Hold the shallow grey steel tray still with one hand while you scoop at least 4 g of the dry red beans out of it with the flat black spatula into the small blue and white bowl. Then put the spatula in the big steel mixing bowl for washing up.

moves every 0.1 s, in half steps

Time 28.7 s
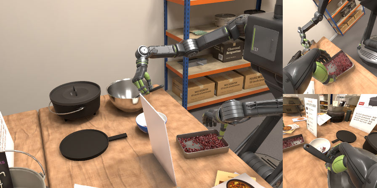C527 R500664586541585467438499421013t515532624i524561625m506560625r490543556l478542551e562629652 L567666495497598520514520403056t515489624i521418625m504418625r487418622l473416609e640625478

hold
Rt499503499i500505500m501505500
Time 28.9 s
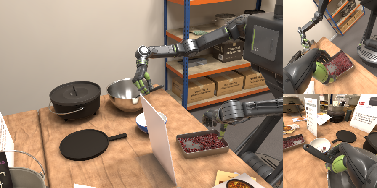C527 R500664586541585467438499421013t515532624i524561625m506560625r490543556l478542551e562629652 L567666495497598520514520403056t515489624i521418625m504418625r487418622l473416609e640625478

R501500503t497487500
Rt497486500i499505500m501505499
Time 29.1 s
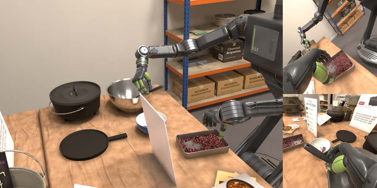C527 R500664587541585467438500421018t515530624i524564625m507563625r490543556l478542551e562629652 L567666495497598520514520403056t515489624i521418625m504418625r487418622l473416609e640625478

Rt497485500i499505500m501505499
Ri500505500m501505499
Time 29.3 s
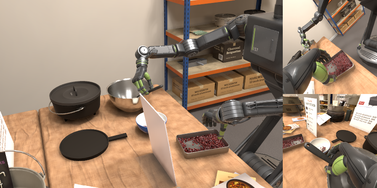C527 R500664587541585467438500422032t512519624i523567625m508565624r490543556l478542551e562629652 L567666495497598520514520403056t515489624i521418625m504418625r487418622l473416609e640625478

Rt499499500i501506500m500505499
R504498501498500499500t500502500i502507500m500507501
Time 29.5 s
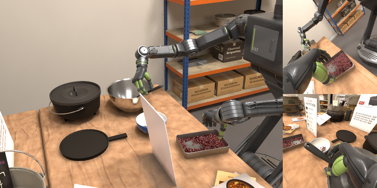C527 R500664587541585467438500422038t512516624i523570625m508569623r490543556l478542551e562629652 L567666495497598520514520403056t515489624i521418625m504418625r487418622l473416609e640625478

Rt500503500i500507500m498509502
Ri498505500m498508502
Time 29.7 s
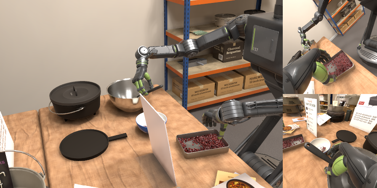C527 R500664587542584466438499422041t512518624i524575625m508573624r490543556l478542551e562629652 L567666495497598520514520403056t515489624i521418625m504418625r487418622l473416609e640625478

Rm497510502
Ri499501500m496510502
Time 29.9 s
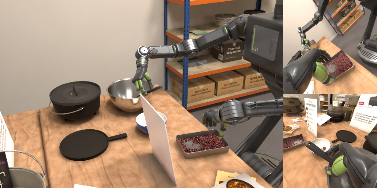C527 R500664587542584466438499421043t512519624i523577625m506577625r490543556l478542551e562629652 L567666495497598520514520403056t515489624i521418625m504418625r487418622l473416609e640625478

Rm496509501
Rm497503500
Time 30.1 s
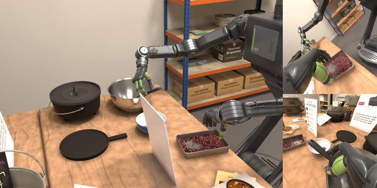C527 R500664587541584466438499421047t512519624i522578625m504585626r490543556l478542551e562629652 L567666495497598520514520403056t515489624i521418625m504418625r487418622l473416609e640625478

R499496504m499494499
R498492506
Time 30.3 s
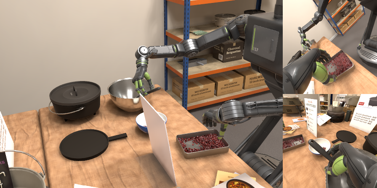C527 R499664587541584466438499421047t512519624i522578625m503584626r490543556l478542551e562629651 L567666495497598520514520403056t515489624i521418625m504418625r487418622l473416609e640625478

R496482507
R493472510
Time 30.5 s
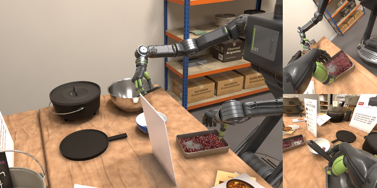C527 R499663587542584466438499421045t512519624i522578625m503580625r490543556l478542551e562628651 L567666495497598520514520403056t515489624i521418625m504418625r487418622l473416609e640625478

R490460512m499498500
R492456512m499498500
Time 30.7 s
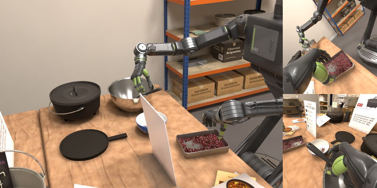C527 R497659588542584466438499422044t512519624i522578625m503579625r490543556l478542551e561626651 L567666495497598520514520403056t515489624i521418625m504418625r487418622l473416609e640625478

R493446508i499500500
R496436507m500499500
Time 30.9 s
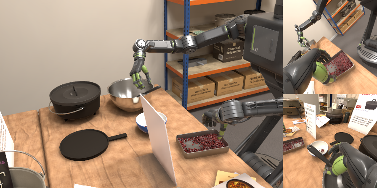C527 R496654589542584466438499422044t512519624i522578625m502578625r490543556l478542551e560623651 L567666495497598520514520403056t515489624i521418625m504418625r487418622l473416609e640625478

R499430504
R501426503
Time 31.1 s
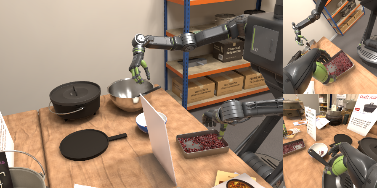C527 R496646590542584466438499422044t512519624i521578625m502577625r490543556l478542551e559619651 L567666495497598520514520403056t515489624i521418625m504418625r487418622l473416609e640625478

R504440501
R504458501
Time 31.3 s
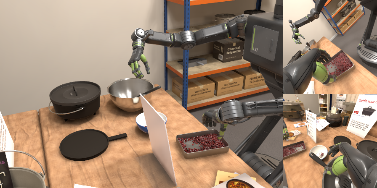C527 R496639590541584466438499422043t512519624i521578625m502577625r490543556l478542551e558616651 L567666495497598520514520403056t515489624i521418625m504418625r487418622l473416609e640625478

R504478501
hold
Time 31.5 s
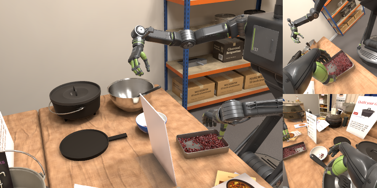C527 R496637590541585466438499422043t512519624i521578625m502577625r490543556l478542551e558615651 L567666495497598520514520403056t515489624i521418625m504418625r487418622l473416609e640625478

hold
hold
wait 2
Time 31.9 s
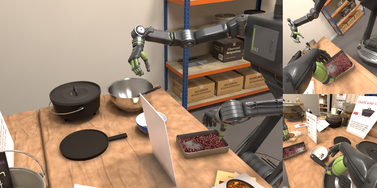C527 R496637590542584466438499422043t512519624i521578625m502577625r490543556l478542551e558615651 L567666495497598520514520403056t515489624i521418625m504418625r487418622l473416609e640625478

R503498499
hold
